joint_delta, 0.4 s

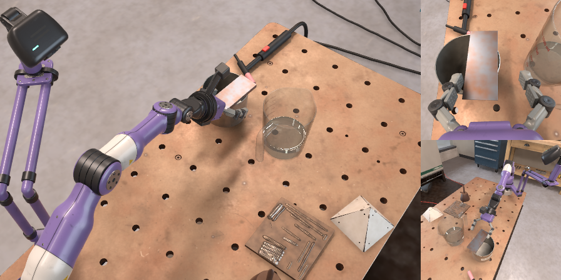R joints -54 56 61 9 11 5, 385 464 101, 58 55 -60, 68 -73 0, 82. Camera 263 -277 1001, 6 58 -82, 99 -12 -1

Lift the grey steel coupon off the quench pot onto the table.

R485539352517640484500
